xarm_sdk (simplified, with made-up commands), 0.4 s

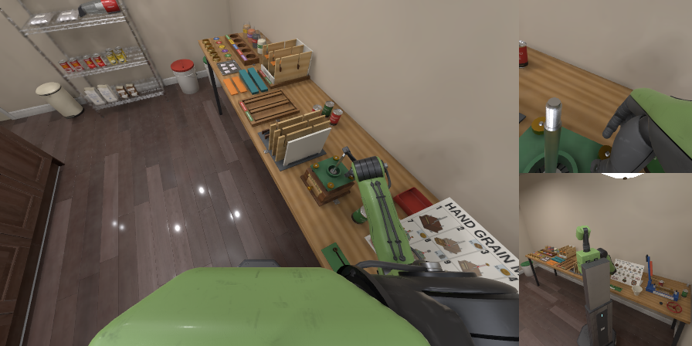R 493 -377 140, 25 11 -96, 40 -92 0, 19, tips 15 23 124, 15 71 125, 6 44 74, -10 40 66. Base. Head 0 58. Camera 118 0 736, 53 0 -85, 0 -100 0
arm.set_servo_cartesian([492.9, -376.6, 140.1, 179.7, -16.0, 23.6])
arm.set_gripper_position(169)
arm.move_thumb(14.8, 23.1, 124.0)
arm.move_index(15.0, 70.9, 125.1)
arm.move_middle(6.2, 43.5, 74.2)
arm.move_ring(-9.8, 40.0, 65.8)
base.move(0.0, 0.0, 0.0)
head.move(0.0, 57.9)

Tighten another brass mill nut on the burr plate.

arm.set_servo_cartesian([485.7, -380.7, 141.8, 180.2, -15.0, 22.0])
arm.set_gripper_position(166)
arm.move_thumb(14.8, 23.8, 124.2)
arm.move_index(15.1, 70.6, 124.9)
arm.move_middle(6.1, 43.6, 74.5)
arm.move_ring(-9.8, 40.8, 65.1)
base.move(-0.1, 0.0, 0.0)
